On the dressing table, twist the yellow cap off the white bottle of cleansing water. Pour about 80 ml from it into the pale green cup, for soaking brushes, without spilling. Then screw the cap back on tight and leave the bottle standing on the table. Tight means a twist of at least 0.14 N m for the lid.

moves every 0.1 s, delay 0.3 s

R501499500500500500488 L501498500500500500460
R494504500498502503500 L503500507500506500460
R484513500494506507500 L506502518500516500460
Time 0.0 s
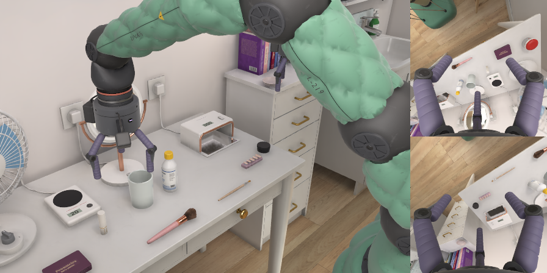C529 R560610521500600500427500431102e630520476 L459613422500600500427500431102e523522369

R470524501489510512500 L509506532500530500500
R458534502484514516500 L511510544500540500500
R449541502481516519500 L513512553500548500460
R444544502480518522500 L515513558500553500476
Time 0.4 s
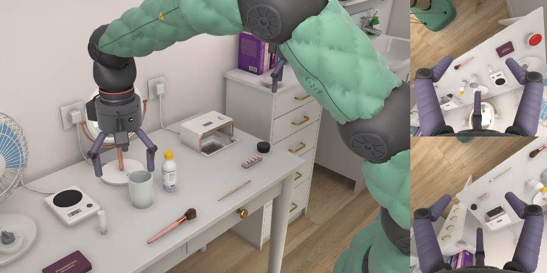C529 R557612521496600496425494434101e629521477 L460614425500600500421500439097e522523370

R442545502479519523500 L516513560500556500500
R442545503479520523500 L517513560501556500500
R441545503479520523500 L516513561501556500500
R440546503479520524500 L516514561501556500500
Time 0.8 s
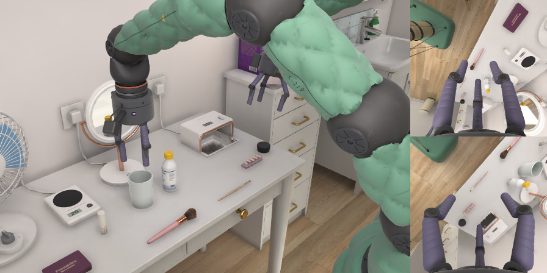C529 R542624522476595480419469450090e621531486 L463618441500600500401500483049e519526380

R440546504479520524500 L516515561501557500500
R441545504479520524500 L515516560501557500500
R442546504479520524500 L515518559501557500500
R443546504479520524500 L515521558501556500500
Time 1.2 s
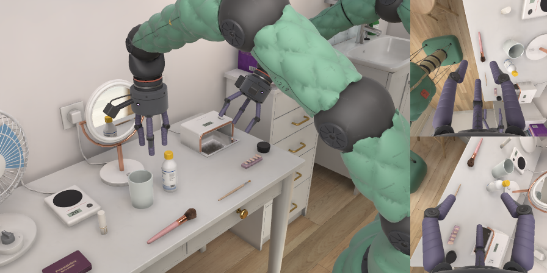C529 R521640523447578467423439480090e612546496 L468623462500600499412500548049e518533395

R448547503480519523500 L515525557501556500500
R456546501481518521500 L515528555501556500500
R467543499484516518500 L513529551501554500500
R477537498487514515500 L512528547501551500500
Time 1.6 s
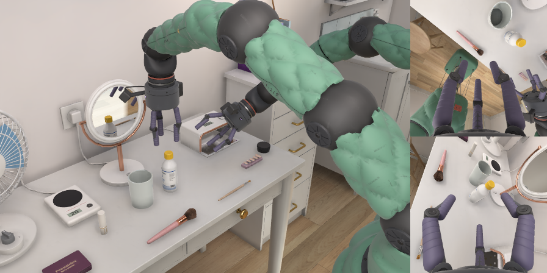C529 R499658525419548466444419518090e603570503 L474630485500600500469500595049e518543411

R487525498491510511500 L511524539500544500500
R494513498 L509519532501536500500
L506513520501524500500
L504506510
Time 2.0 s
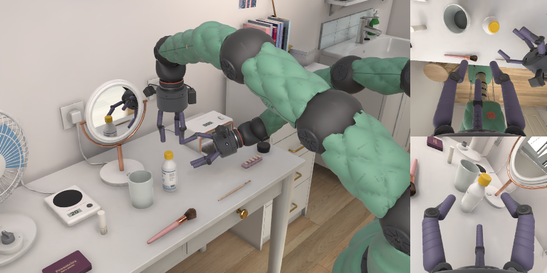C529 R487673526407525475466415541090e596595503 L478640503500600500531500595049e520557426

hold
L501499499500501500500
hold
hold
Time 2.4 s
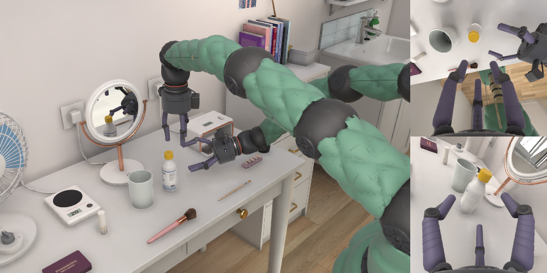C529 R486675526405521477471415544090e595600502 L480645510500600500555500583049e522568434

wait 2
R501497498 L501498498
R501496497 L501497497
hold
L502497497
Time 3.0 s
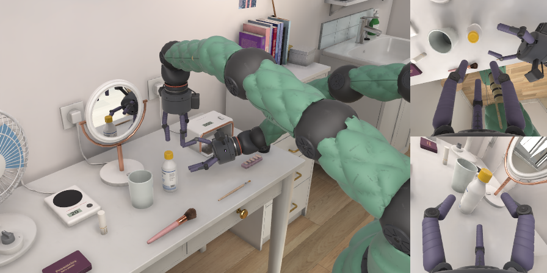C529 R486675526405521477471415544090e595600502 L480645510500600500556500583049e522569435

hold
L501498498
hold
R500498499
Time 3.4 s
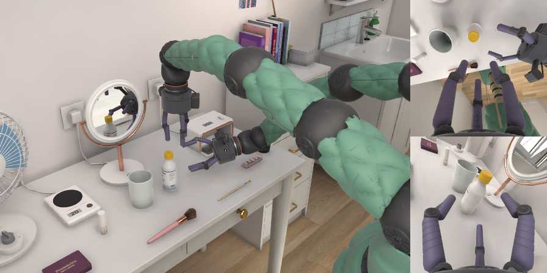C529 R486675525405521477471415544090e595600502 L480645510500600500556500583049e522568434

R494503497
R486509495
R477516492
R471519491
R466517490
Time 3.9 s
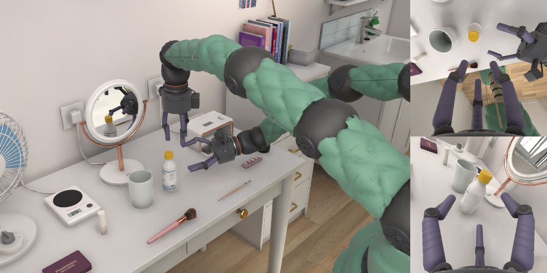C529 R486675525405521477471415544090e594600502 L480645510500600500556500583049e522568434

R464513490
R468507491
R476503492
R487500495
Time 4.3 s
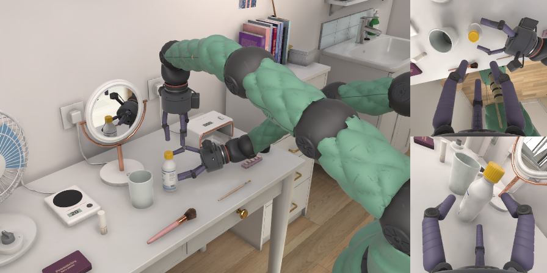C529 R477682523405521477470415544090e588610498 L480645510500600500556500583049e522568434

hold
hold
hold
hold
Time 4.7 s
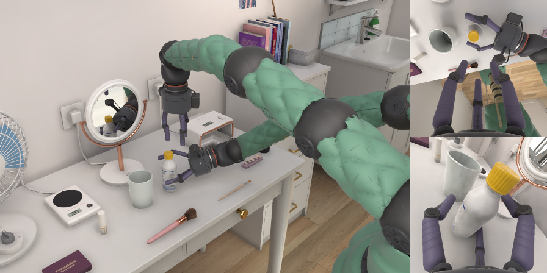C529 R467684521405521477471415544090e582619492 L480645510500600500556500583049e522568434

hold
hold
R502498499
hold
hold
R502497499500500500466
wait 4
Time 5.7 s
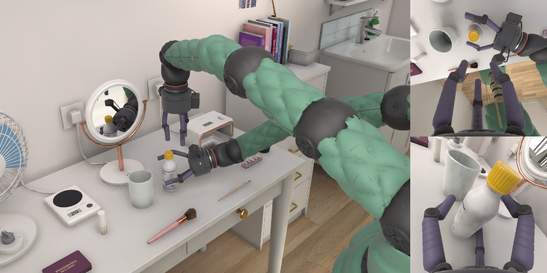C529 R467684521405521477471415544090e582620492 L480645510500600500556500583049e522568434

hold
hold
hold
R503497497
